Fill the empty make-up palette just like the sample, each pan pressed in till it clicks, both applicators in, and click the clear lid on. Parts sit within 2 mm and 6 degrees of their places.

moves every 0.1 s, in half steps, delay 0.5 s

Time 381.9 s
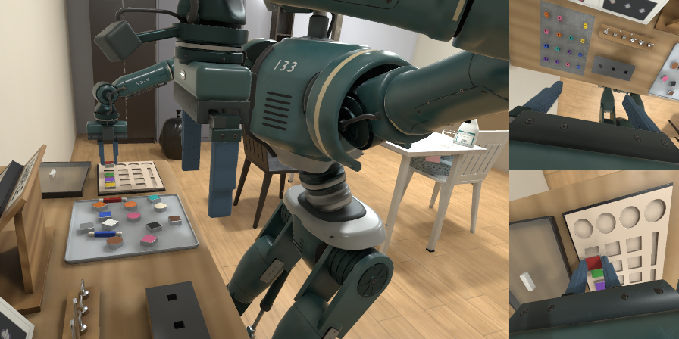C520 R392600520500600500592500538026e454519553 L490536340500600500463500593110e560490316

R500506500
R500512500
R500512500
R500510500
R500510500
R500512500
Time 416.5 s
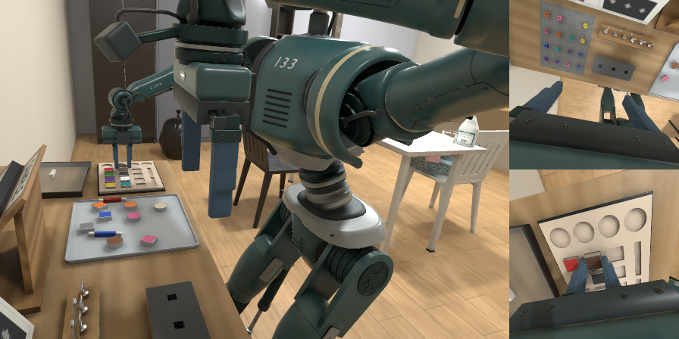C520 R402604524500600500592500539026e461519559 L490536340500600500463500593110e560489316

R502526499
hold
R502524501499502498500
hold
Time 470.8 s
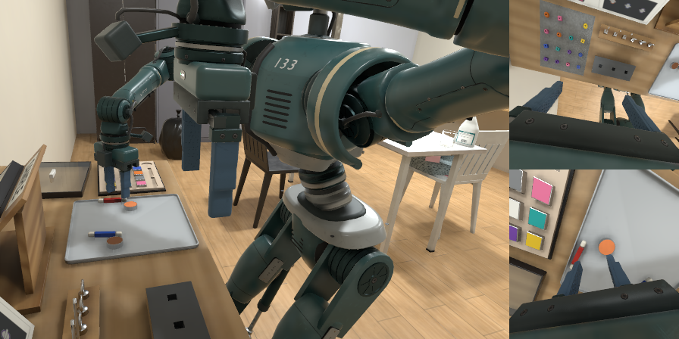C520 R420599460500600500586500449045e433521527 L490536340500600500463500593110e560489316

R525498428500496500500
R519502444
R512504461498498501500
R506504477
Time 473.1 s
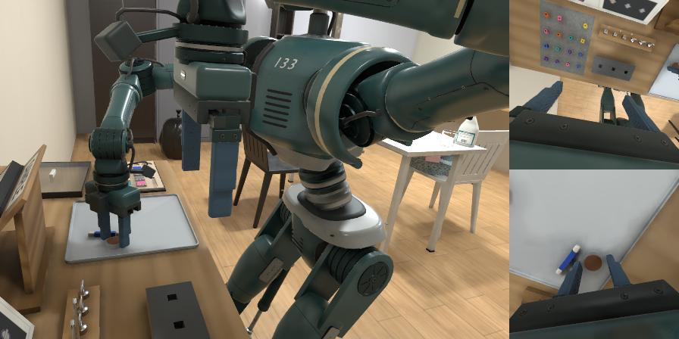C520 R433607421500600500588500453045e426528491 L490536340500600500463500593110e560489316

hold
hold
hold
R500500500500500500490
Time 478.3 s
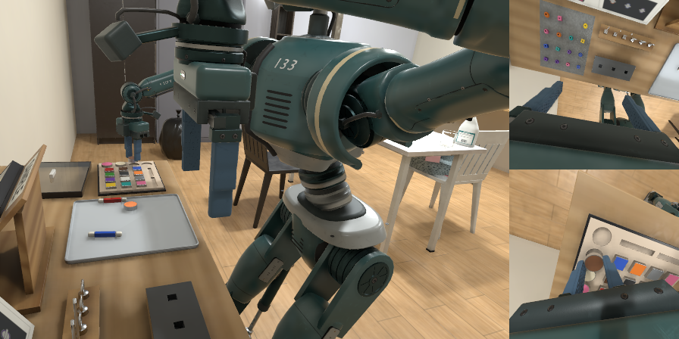C520 R406602540501600500582499443032e471520564 L490536340500600500463500593110e560489316

R501516502
R502522499
R500522500
R502524499
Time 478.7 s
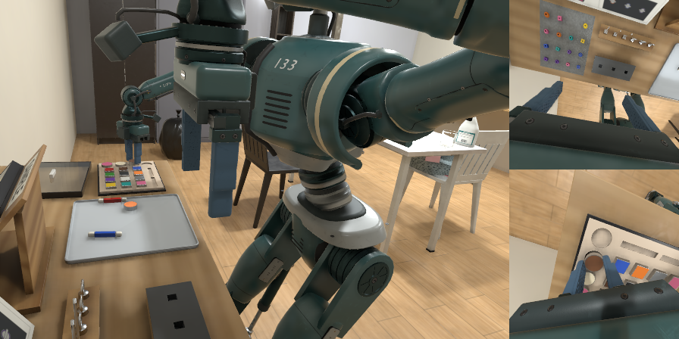C520 R406604540500600500582499442032e470520563 L490536340500600500463500593110e560489316

hold
hold
R502512499
R502502499499498498510
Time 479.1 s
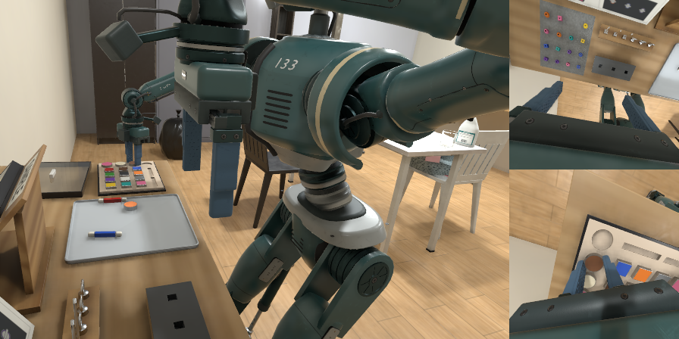C520 R406606540500600500581500442032e469520563 L491536340500600500463500593110e560489316

R502500499500498500507
R500496500500500500500
hold
hold
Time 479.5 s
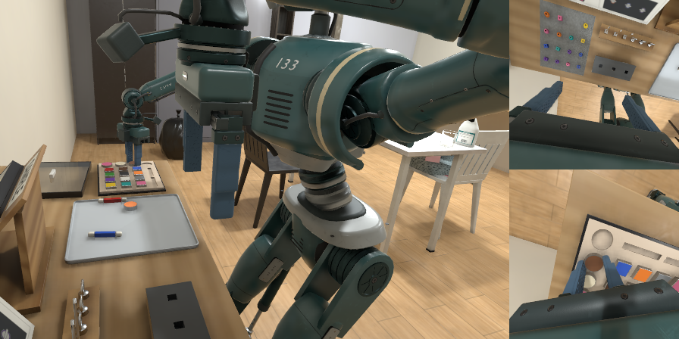C520 R406606540500600500581500442032e469520563 L491536340500600500463500593110e560490316

R498488501
R501476496500500500506
R509472473
R514474448
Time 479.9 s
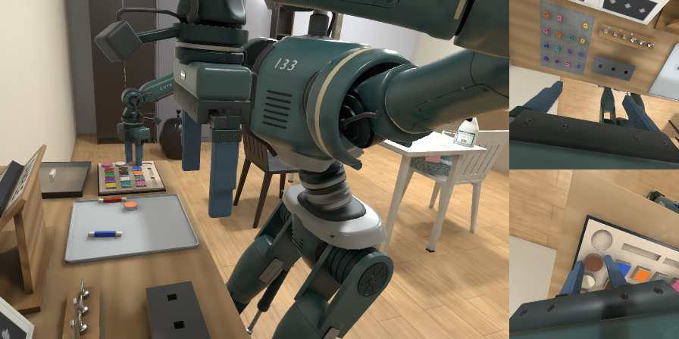C520 R406606540500600500582500442039e470520563 L490536340500600500463500593110e560489316

R520484426
R526494409
R529500404
R529500404
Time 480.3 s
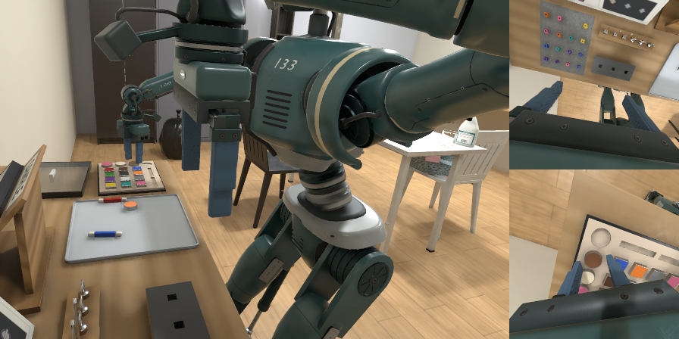C520 R406601537500600500582500442045e471519564 L490536340500600500463500593110e560489316

R528500402
R528500402
R527500405
R527500405e442502458
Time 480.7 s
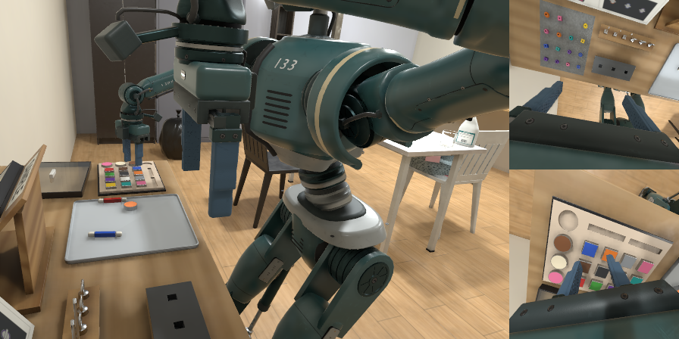C520 R412599519500600500582500442045e467520562 L490536340500600500463500593110e560489316

R526500403
R527500405
R528502415
R522500423
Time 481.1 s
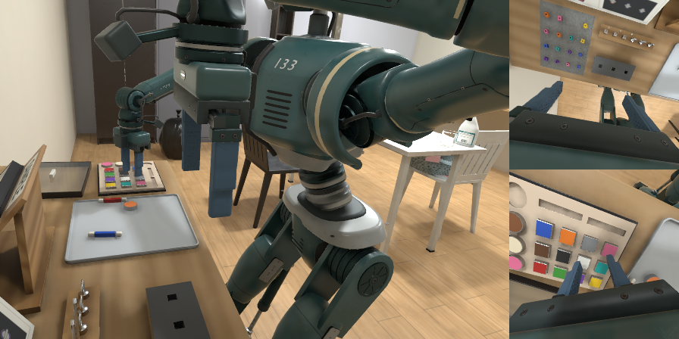C520 R418599497500600500582500442045e458522556 L490536340500600500463500593110e560489316

R517500437
R515502450
R510504468
R505504482
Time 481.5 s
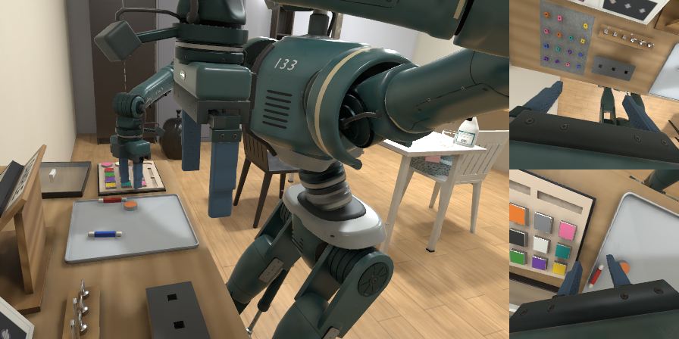C520 R424599477500600500582500442045e446523545 L490536340500600500463500593110e560489316

R502504491
R501502496
hold
hold
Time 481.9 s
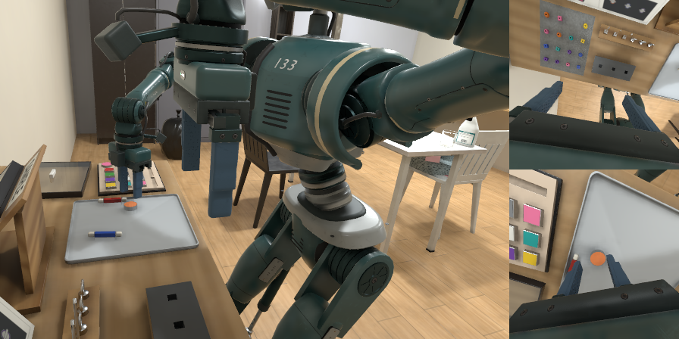C520 R427600466500600500582500442045e439525537 L490536340500600500463500593110e560489316

hold
R498514501
R498528501
R500528500
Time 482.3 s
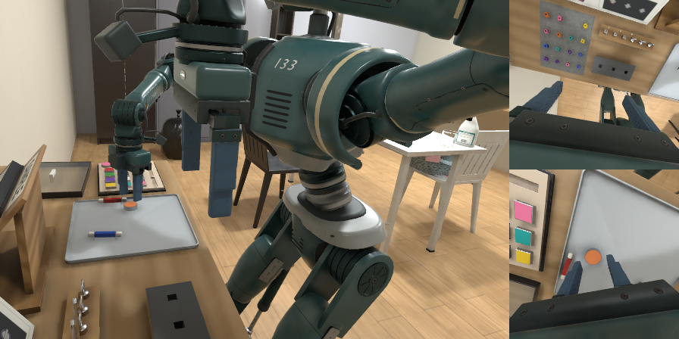C520 R427600464500600500582500442045e438525536 L490536340500600500463500593110e560489316

R502520499
R500512500
R500508500
hold
hold
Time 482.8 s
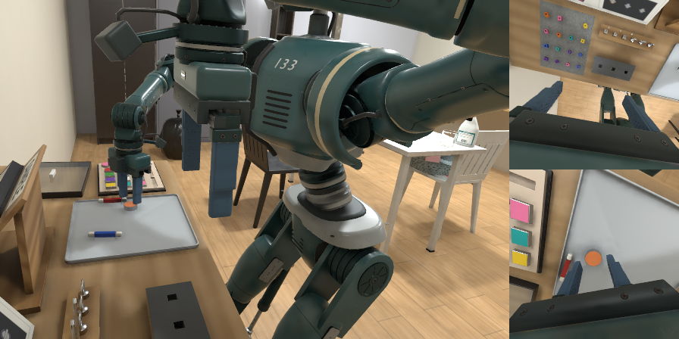C520 R427604464500600500582500442045e438527535 L490536340500600500463500593110e560489316

R500500500500500500479
hold
hold
hold
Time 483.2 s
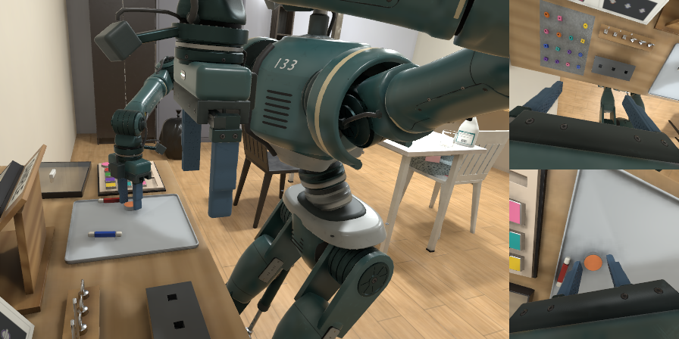C520 R427607464500600500582500442045e438528535 L490536340500600500463500593110e560489316

hold
hold
hold
hold
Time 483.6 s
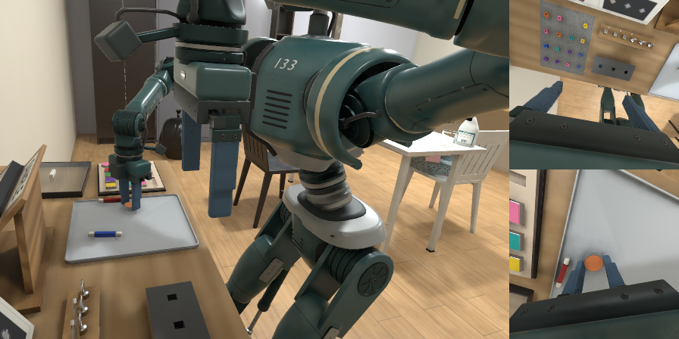C520 R427607464500600500582500442032e438528535 L490536340500600500463500593110e560489316

R500488500
R499474502
R496462522
R492456546
R489468572
R487488593
R486498602
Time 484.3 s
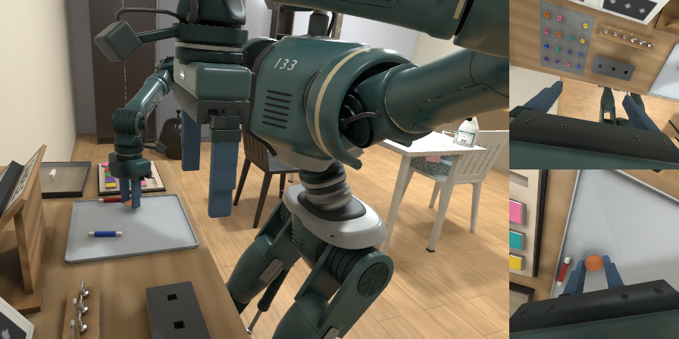C520 R427604464500600500582500442032e438527535 L490536340500600500463500593110e560489316

R484500604
R484502604
R484502604
R484500604
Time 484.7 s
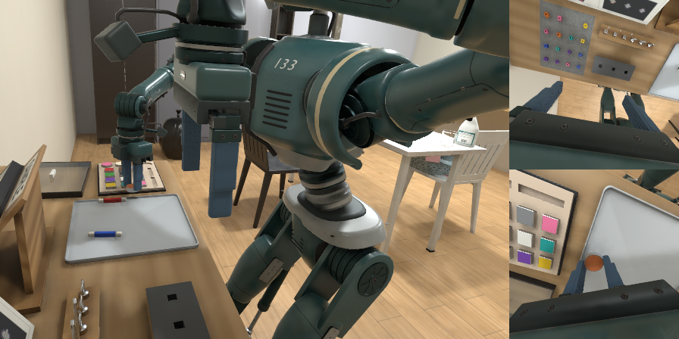C520 R425597479500600499582500442032e448523548 L490536340500600500463500593110e560489316

R484500604
R484500603
R484500603
R486502598e542500515 Le500500500
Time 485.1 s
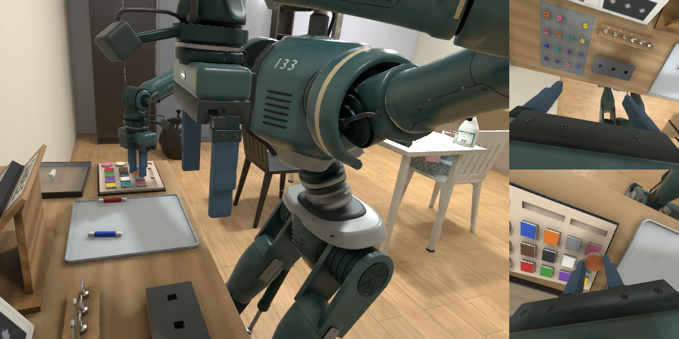C520 R421597503500600499582500442032e464520560 L490536340500600500463500593110e560489316

R488502587
R489506570
R493512554
R494516531
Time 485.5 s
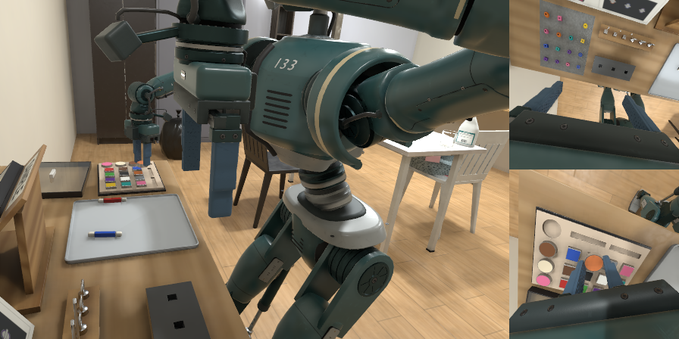C520 R418597526500600500582499442032e476518566 L490536340500600500463500593110e560489316

R498514515
R499510504
hold
hold
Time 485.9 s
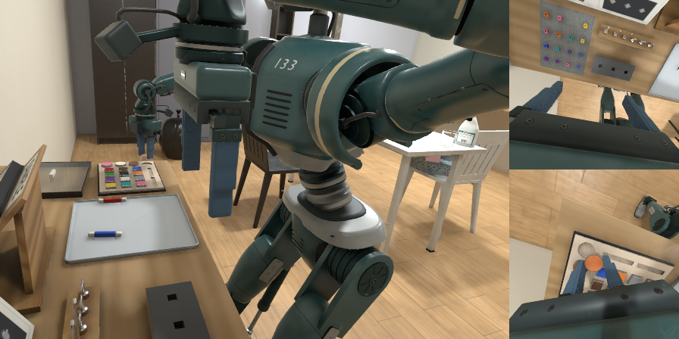C520 R416599542501600500582499442032e481518567 L490536340500600500463500593110e560490316

R500500500
hold
hold
R500506500
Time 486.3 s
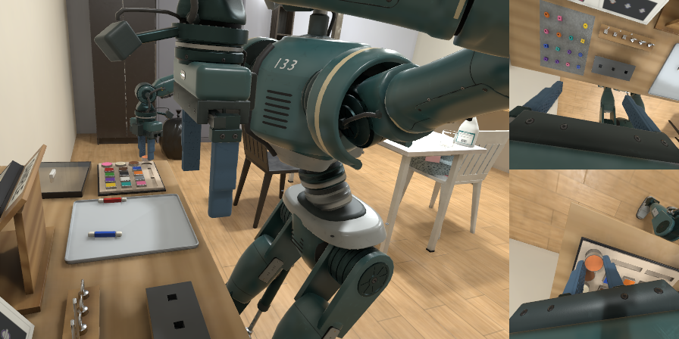C520 R415601544500600500582500442032e480518567 L490536340500600500463500593110e560489316

R500512500
R500514500
R500512500
R500510500
R501510502
R501512502
R500514500
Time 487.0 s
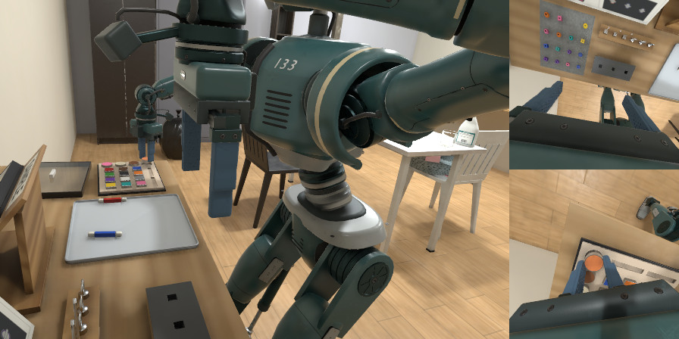C520 R415603544501600500582500442032e480518567 L490536340500600500463500593110e560489316

R500518500
R500524500
R500524500
hold
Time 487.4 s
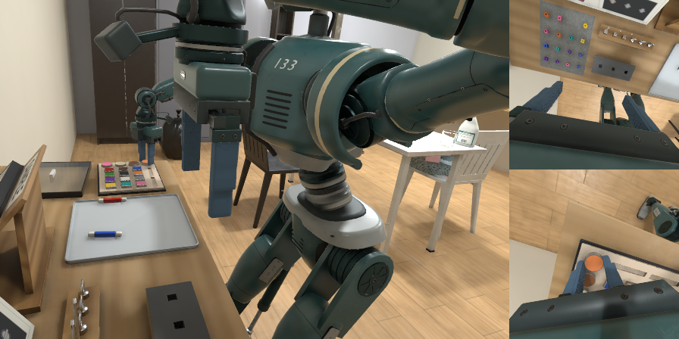C520 R415605544500600500582500442032e479518567 L490536340500600500463500593110e560489316

hold
R502510501
R502500501500500500510
R502498499500500500507
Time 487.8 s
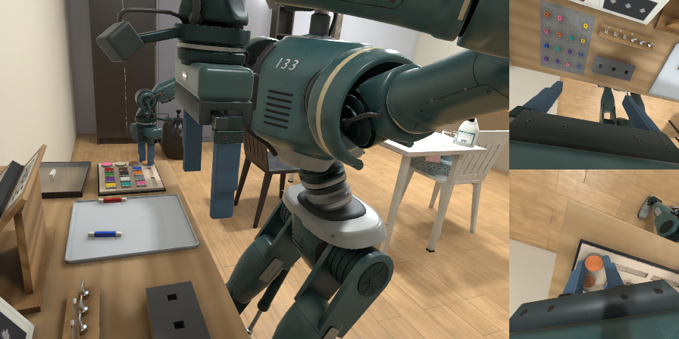C520 R415606544500600500582500442032e478518567 L491536340500600500463500593110e560489316

hold
R500498500
R498498501
R498488501
R501478496500500500482
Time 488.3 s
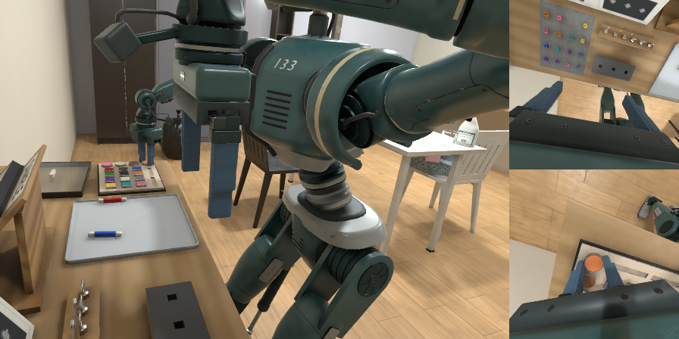C520 R415606544500600500582500442040e479518567 L490536340500600500463500593110e560490316

R502472472498506501500
R505472444498510501500
R506482419498514501500
R507494402498518501500
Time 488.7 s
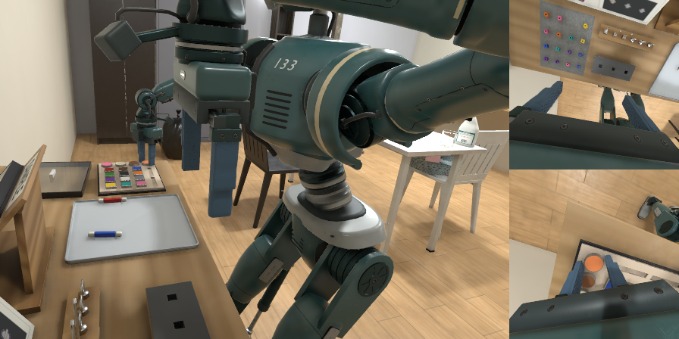C520 R415605544500600500582500442039e479518567 L490536340500600500463500593110e560489316

R508500398498518501500
R510502397497518503500
R510500397497518503500
R507500396496518501500
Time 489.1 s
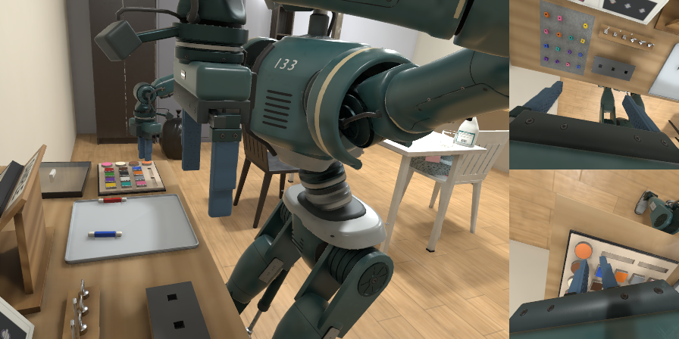C520 R416599533499600499577500437021e478518567 L490536340500600500463500593110e560489316

R508500398498520501500e434508465
R510500397499520502500e432504457
R508498398497518503500
R508500398497518503500
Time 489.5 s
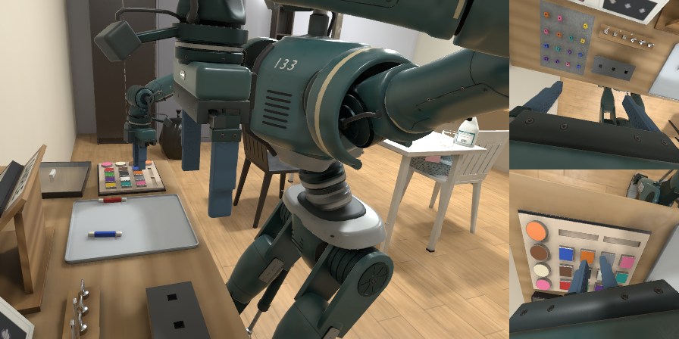C520 R418599510497600497568500427021e468520563 L490536340500600500463500593110e560489316

R508500398499518502500
R509500400499518502500
R508500398499520502500
R508500398499520502500e442512413
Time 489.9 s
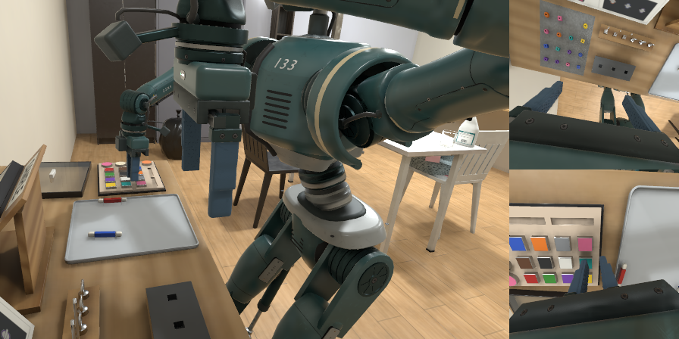C520 R420599487495600496557500418021e454521553 L490536340500600500463500593110e560490316

R508500398497518503500e449510411
R507500400497518503500e456510406
R508500406499518502500e464510411
R507498415499518504500
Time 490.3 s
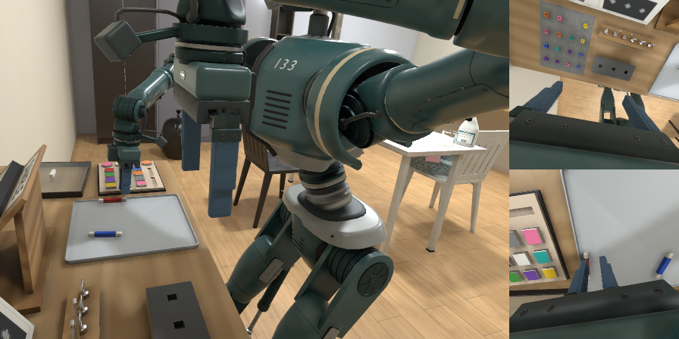C520 R422599464492600497544500410021e439525537 L490536340500600500463500593110e560489316

R505500430499518504500
R505504444499518502500
R502506464499512502500
R501506481
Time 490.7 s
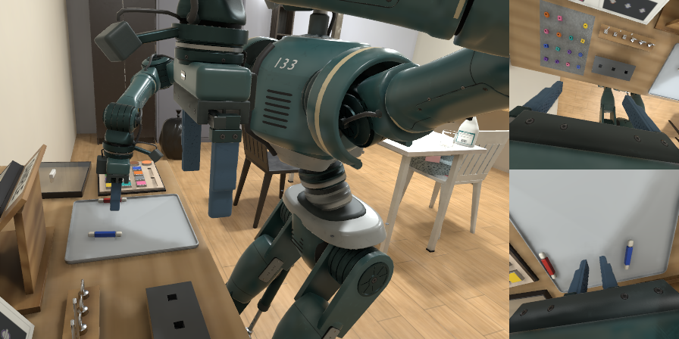C520 R423600442490599497531500405021e429527517 L490536340500600500463500593110e560490316

R502504491498502501500
hold
hold
hold
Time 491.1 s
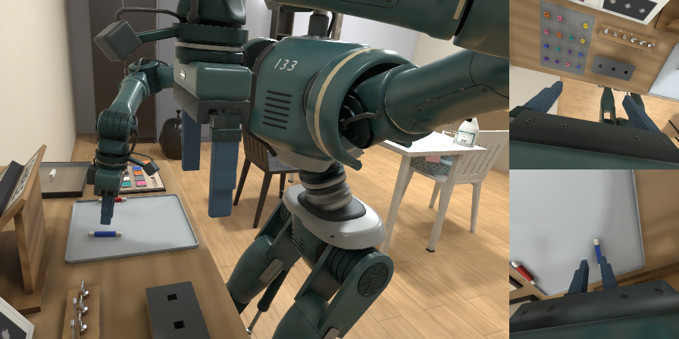C520 R424600430487599498519500402021e427529504 L490536340500600500463500593110e560490316

hold
R500514500502502493500
R500526500502504487500
R500526500501502489500
R500520500501500496500
R500512500
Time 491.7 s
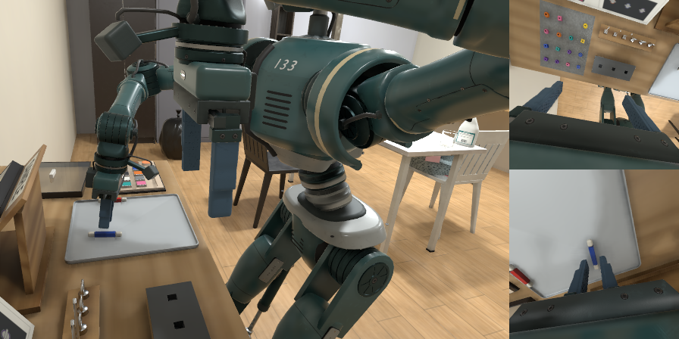C520 R425601429486599497519500402021e427529503 L490536340500600500463500593110e560490316

R499506498
hold
R500502500
R500500500500500500479
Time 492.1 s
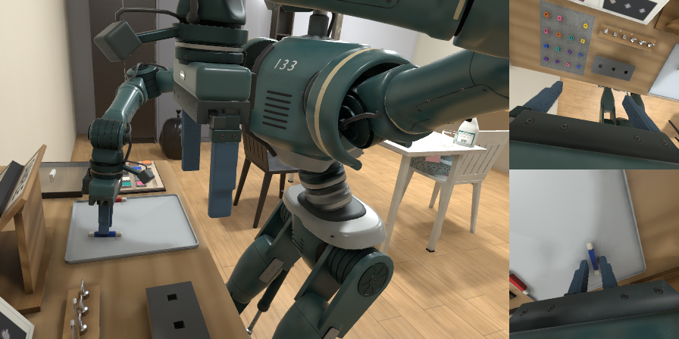C520 R424605429493600499517500401021e427532502 L490536340500600500463500593110e560490316

hold
R500500500
hold
hold
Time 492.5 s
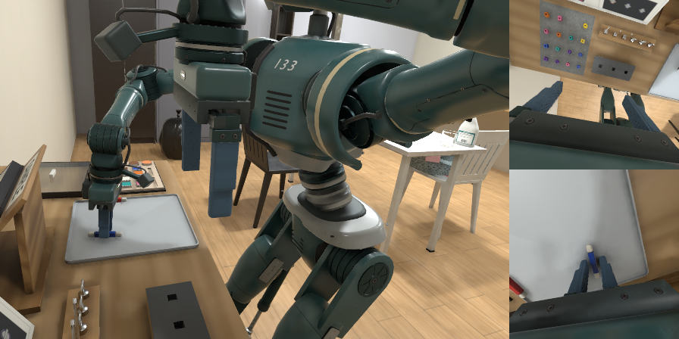C520 R424607429493600499517500401021e427533502 L490536340500600500463500593110e560490316

hold
hold
hold
R500488500
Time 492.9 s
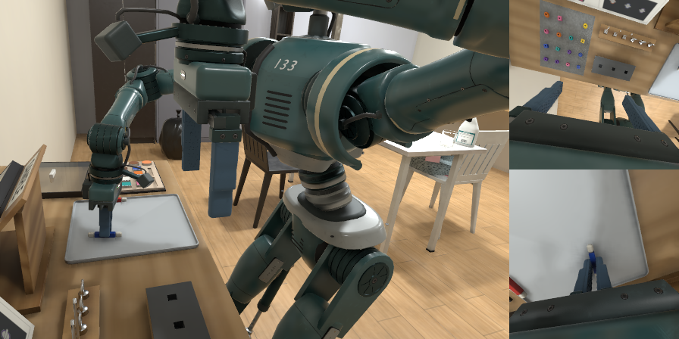C520 R425607429493600499517500401008e427533502 L490536340500600500463500593110e560490316

R501476502500498500500
R501466510500490500500
R503462524500480500500
R503470541500470500500
R503482555500466500500
R505492561500464500500e514480565
R506498563500464500500
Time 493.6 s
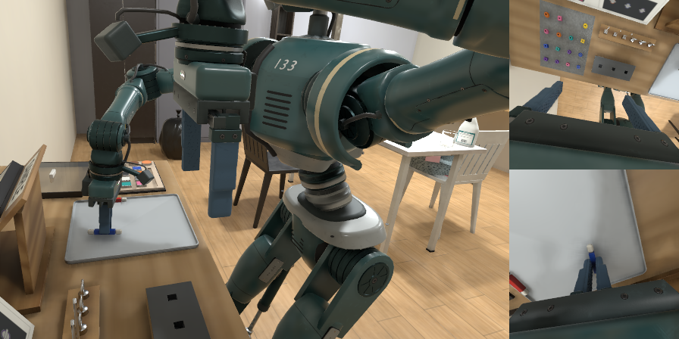C520 R425603429493600499519500402008e427531503 L490536340500600500463500593110e560490316

R506500563500464500500
R506500565500464500500
R506500565500464500500
R504500563500464500500
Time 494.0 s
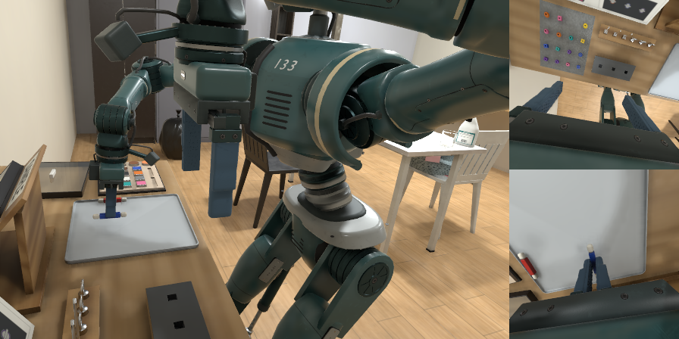C520 R425597439493600497540500409008e429526515 L490536340500600500463500593110e560490316

R504502563502464499500
R506502563502464499500
R506500563500464500500
R506500563500464500500
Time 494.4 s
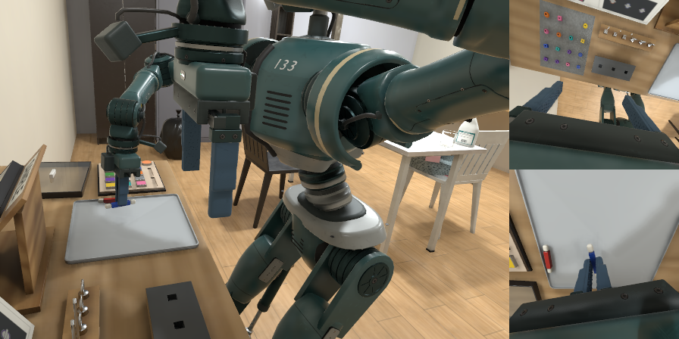C520 R427597453494600495564500423008e435524530 L490536340500600500463500593110e560490316

R506500563500464500500
R506500563500464500500
R506500563500464500500
R506500563500462500500
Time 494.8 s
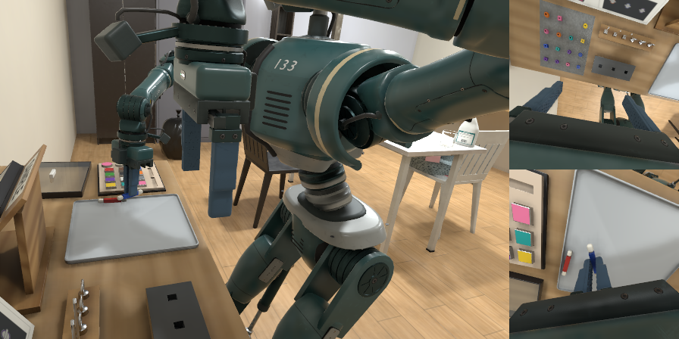C520 R428597467496600494583500444008e444523543 L490536340500600500463500593110e560490316

R506500563500462500500
R505502561500464500500
R504502557500464500500
R503500553502464499500
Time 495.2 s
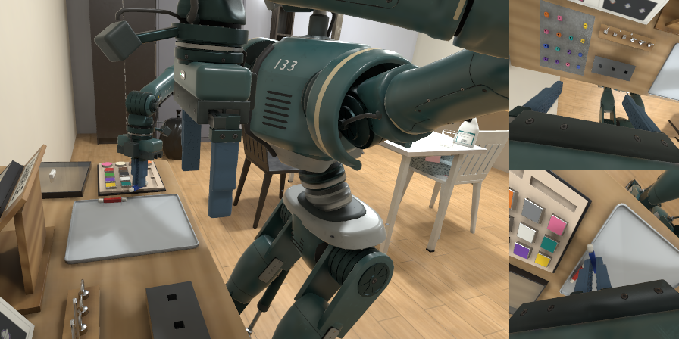C520 R429597481498600493595500469008e455522554 L490536340500600500463500593110e560490316

R503502547502464499500
R503506541500464500500
R503508532500464500500
R501510525501466502500
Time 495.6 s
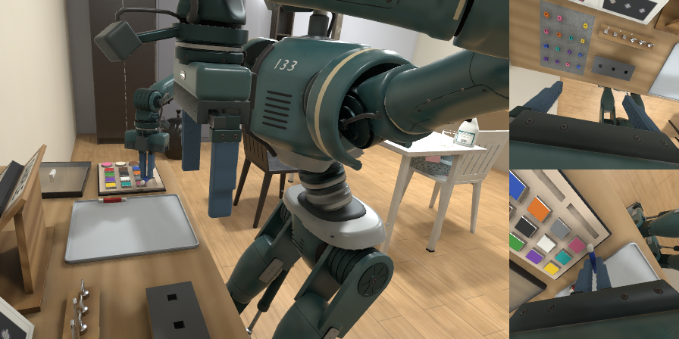C520 R430598495500600492600500496008e467520562 L490536340500600500463500593110e560490316

R500512515501476502500
R500512508500488500500
R501508504
R501504502500498500500
